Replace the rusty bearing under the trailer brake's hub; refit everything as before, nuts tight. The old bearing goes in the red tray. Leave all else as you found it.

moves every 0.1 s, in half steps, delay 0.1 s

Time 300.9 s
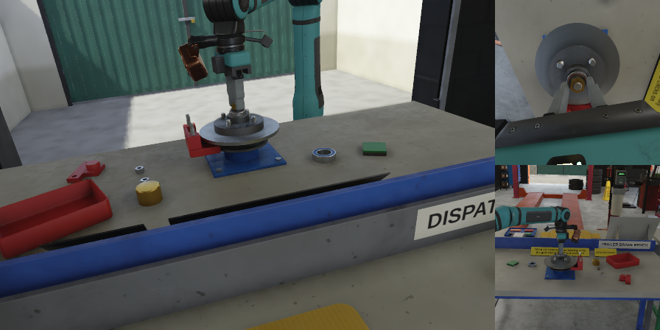C525 R490561462501600500530500405034

R502498502500632500500
R500496502502632500500
R501496504502620499500
R501498502500600500500
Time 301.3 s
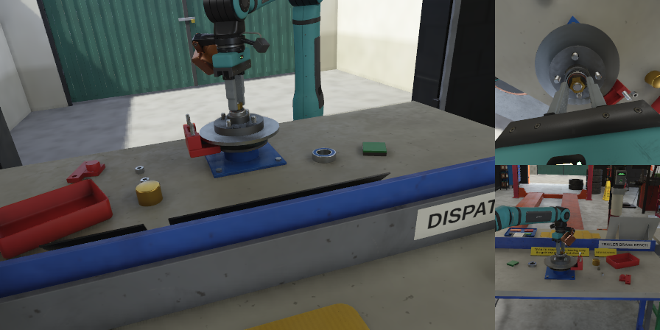C525 R490561462500600499453500412034

R502498503500568500500
R500498503500536500500
hold
hold
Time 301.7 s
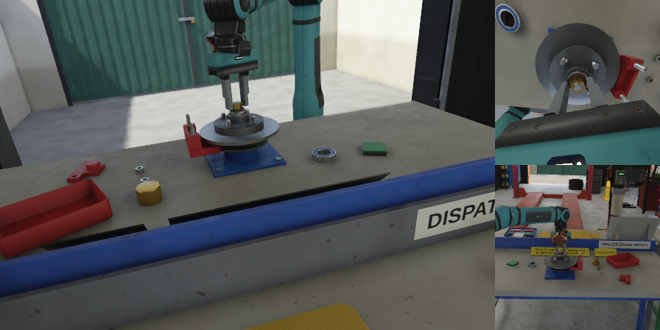C525 R490561462500600500417500444034

R501496503500500500466
hold
hold
hold
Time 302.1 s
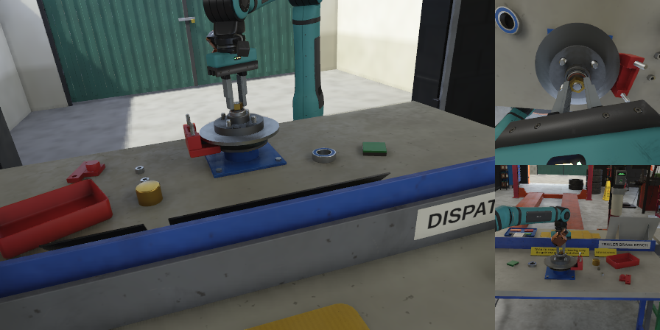C525 R490561462500600500417500445023

hold
hold
R501498503500456500500
R501498503500410500500
R502498501500376500500
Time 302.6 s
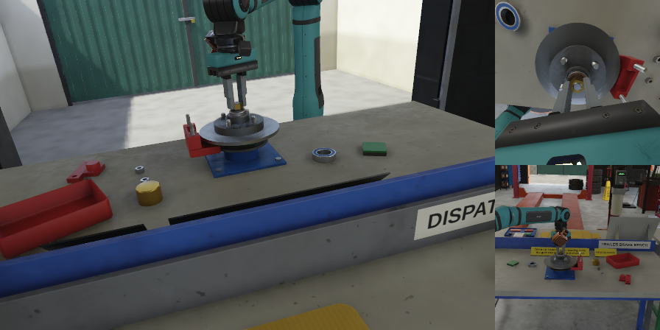C525 R490561462500600500424500435023

R501498501499368501500
R501498502498368501500
R501498502498368501500
R500498502498368500500
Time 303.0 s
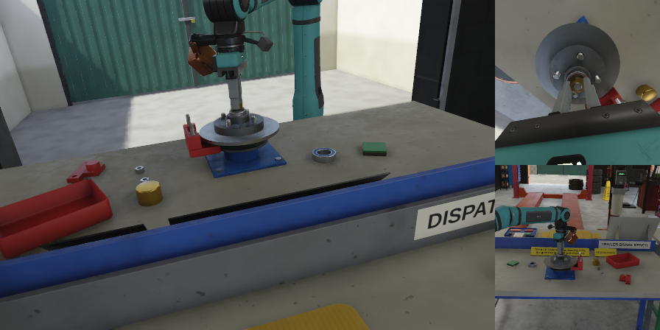C525 R490561462500600500492500400023

R502498502498368500500
R502498502498368500500
R501498503498368499500
R500498503498368499500
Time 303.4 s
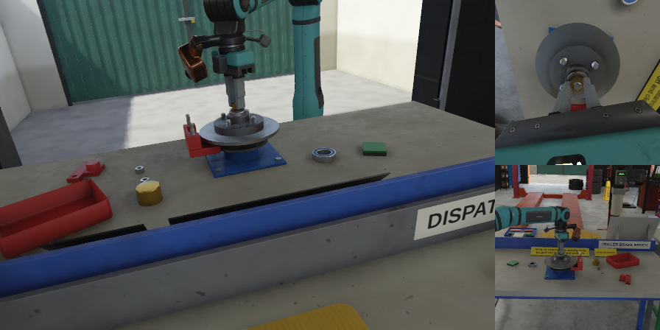C525 R490561462500600500566500425023

R500498503499368499500
R502498503500368500500
R501498504500368500500
R501498504500368500500
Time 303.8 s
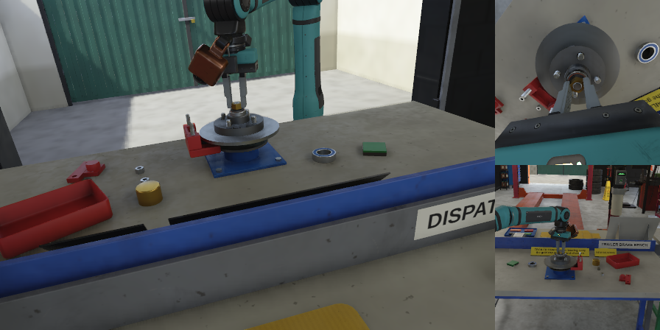C525 R490561462500600500600500495023

R500498504500368500500
R501498502500368500500
R501498503500368500500
R500498503500368500500
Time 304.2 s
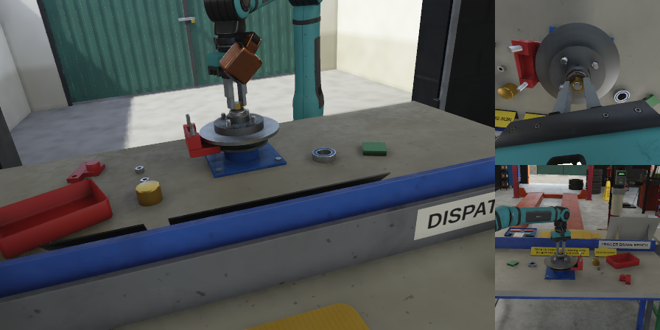C525 R490561462500600500567500575023

R500498503500370500500
R499498503500388500500
R499498503500414500500
R500498502500450500500
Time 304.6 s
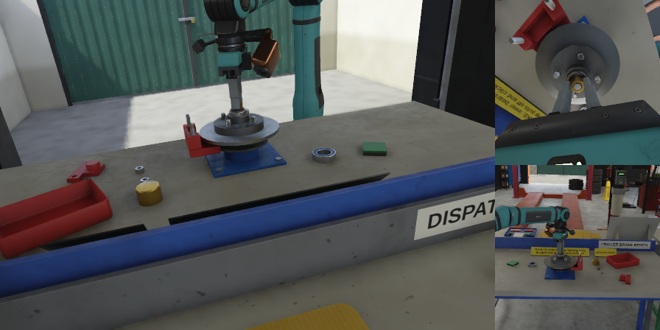C525 R490561462500600500509500600023

R500498502500478500511
R500498502500494500500
hold
hold
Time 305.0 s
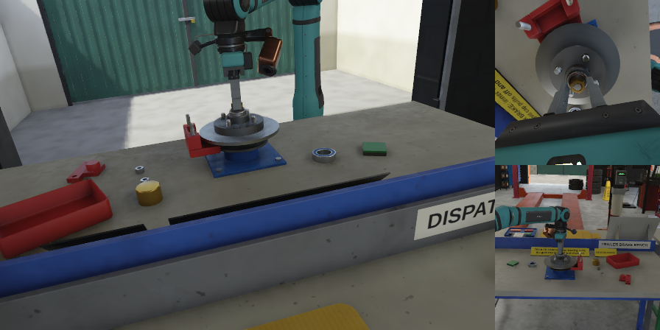C525 R490561462500600500493500600034

R502496504500508500500
R502496504500544500500
R502496502500588500500
R500498502500620500500
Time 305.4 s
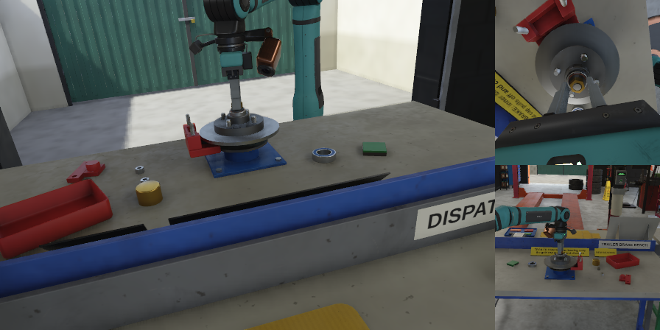C525 R490561462500600500507500600034

R500498502500630500500
R501498504500632500500
R502496503500632500500
R500498503499632501500
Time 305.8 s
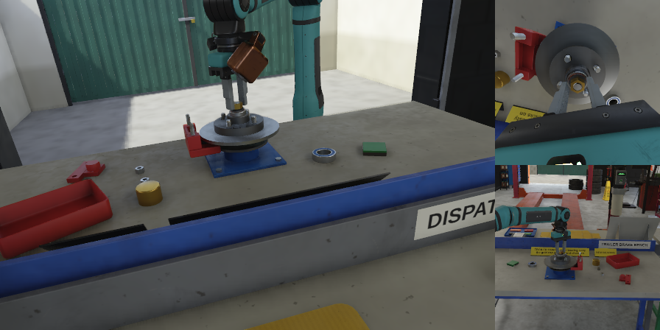C525 R490561462500600500575499567034

R500498503499632502500
R501498503499632502500
R501496502500632500500
R500496502500632500500
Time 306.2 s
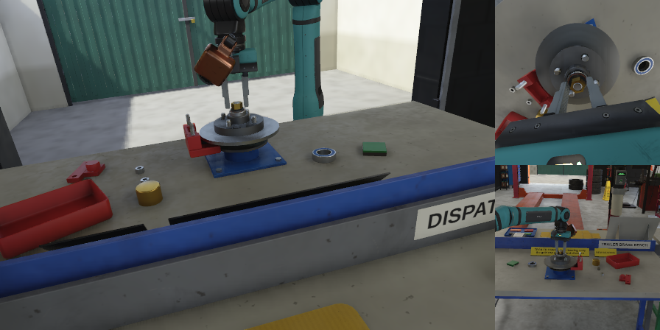C525 R490561462500600500600500493034

R500498502500632500500
R501498502500632500500
R502498503500632500500
R500496503500632500500
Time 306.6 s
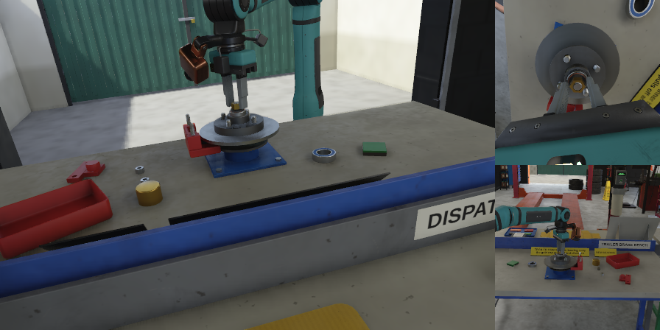C525 R490561462500600500565500424034

R500496503500632500500
R501498503500632500500
R502498502500632500500
R502498502500632500500
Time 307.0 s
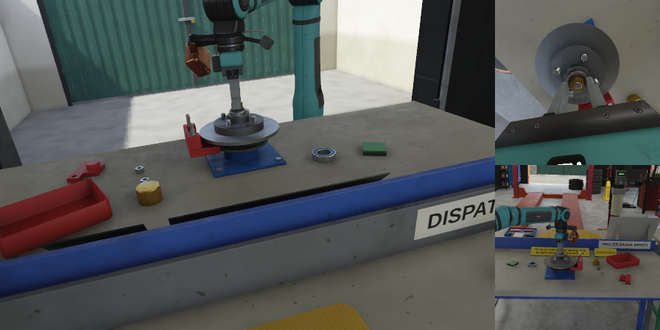C525 R490561462500600500491500400034

R500496502502630500500
R501498502502610499500
R499498503500586500500
R500498503500550500500
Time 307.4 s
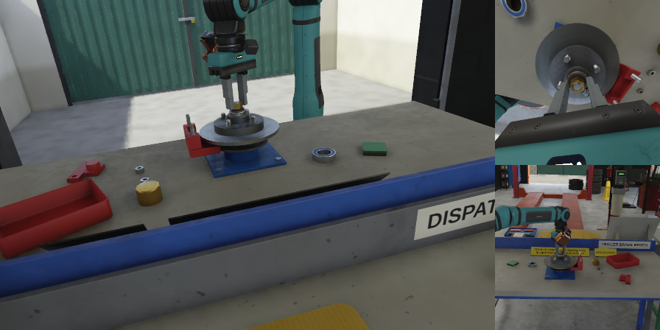C525 R490561462500600500427500432034

hold
hold
R501498503500500500466
hold
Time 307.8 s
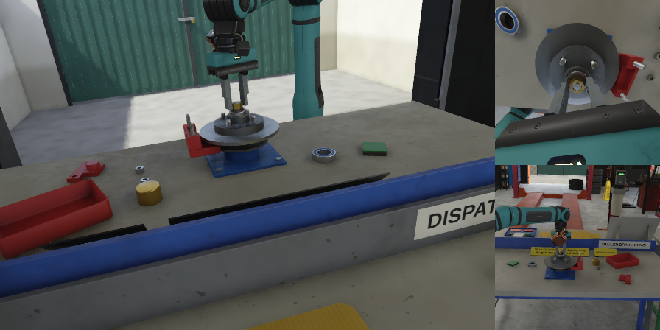C525 R490561462500600500417500445034

hold
hold
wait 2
R501496503500456500500
R501496503500412500500
